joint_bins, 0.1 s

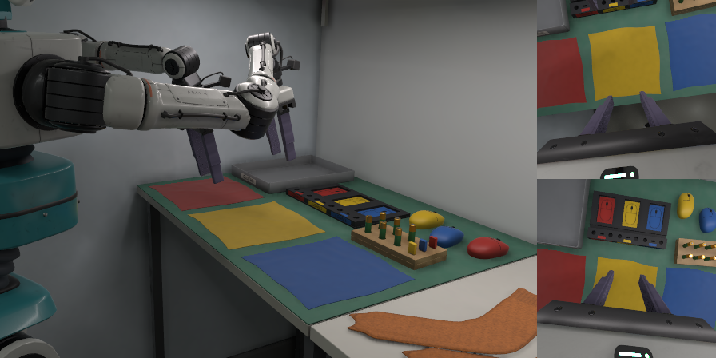R joints 79 21 -56 64 53 -103 56, 644 -222 173, 23 -11 -97, -43 -90 0, 59. L joints 96 -7 -92 77 84 -81 60, 468 -139 142, 23 -11 -97, -42 -91 0, 62. Torso joints 340. Base. Camera -463 -916 474, 80 53 -27, 56 -83 2

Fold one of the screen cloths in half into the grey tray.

125 128 128 128 127 130 128 118 126 128 127 128 126 129 128 123 128 128 128 128
